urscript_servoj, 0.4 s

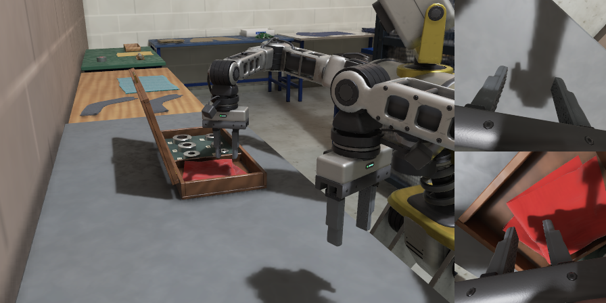R joints 107 68 -104 117 97 -88 -13, 380 -286 83, 0 0 -100, 88 -47 -1, 34. L joints 106 67 -89 128 -75 99 -3, 328 245 142, 0 0 -100, 91 40 0, 58. Torso joints 360. Base. Camera 639 755 470, -23 -91 -34, -97 25 -2
servoj([1.8711, 1.1803, -1.8238, 2.0492, 1.6878, -1.5438, -0.2237]) # right
rq_move(177) # right
servoj([1.8556, 1.1629, -1.5512, 2.2375, -1.3085, 1.7244, -0.0592]) # left
rq_move(121) # left
set_torso([0.360])
set_base([0.000, 0.000, 0.0000])

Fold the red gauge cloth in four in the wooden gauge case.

servoj([1.8470, 1.1293, -1.7876, 2.1072, 1.6908, -1.5421, -0.4796]) # right
servoj([1.8564, 1.1628, -1.5507, 2.2376, -1.3076, 1.7248, -0.0587]) # left
